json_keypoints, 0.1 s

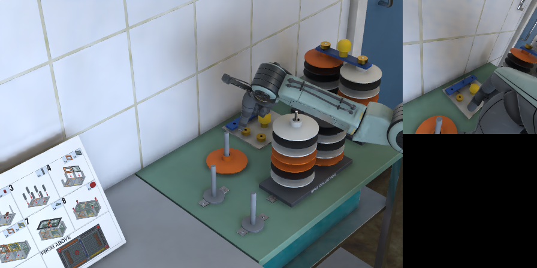R 603 250 176, 26 20 -94, 60 -80 0, 25, tips 20 25 148, 19 87 150, 8 52 89, -13 48 80. Base. Camera -613 1113 1213, 70 -41 -59, -53 -85 -3
{"arm": {"points": [571.8, 225.7, 289.4, 589.6, 268.1, 176.3, 616.9, 231.9, 176.1], "thumb": [19.5, 25.2, 148.5], "index": [19.3, 86.9, 150.2], "middle": [8.0, 52.5, 89.3], "ring": [-13.3, 48.2, 79.6]}, "base": [0.0, 0.0, 0.000]}

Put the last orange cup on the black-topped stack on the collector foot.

{"arm": {"points": [593.4, 236.4, 246.3, 612.4, 278.1, 133.2, 638.5, 241.5, 133.0], "thumb": [19.0, 25.1, 148.5], "index": [19.5, 87.1, 149.3], "middle": [7.8, 52.0, 90.0], "ring": [-13.3, 48.2, 79.7]}}
